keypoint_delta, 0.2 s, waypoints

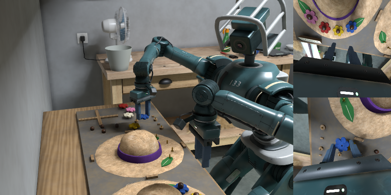R -24 557 1312, 0 100 0, -71 0 -70, 44. L 155 499 838, -1 100 1, -25 -1 97, 40. Base. Camera 639, -1 34 94, 100 2 0

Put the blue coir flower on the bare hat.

R531511425498501497505501502 L500500500 B500500500
